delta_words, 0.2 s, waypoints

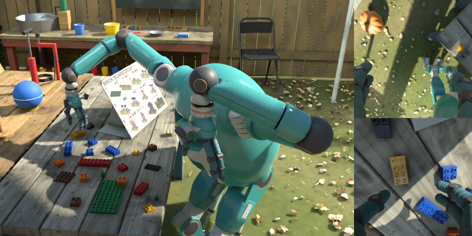R -465 807 1627, 3 100 -3, 78 -4 -62, 74, tips 0 -46 145, 12 45 146, -12 45 147. L 65 562 898, 0 100 0, -56 0 83, 126, tips 0 75 145, 12 -74 147, -12 -74 147. Base. Camera 887, 0 43 90, 100 0 0

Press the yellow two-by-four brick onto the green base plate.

R left 4 down 16 away 25 ccw 3 open 1t500500500i500500500m500501500 L right 0 B500500500
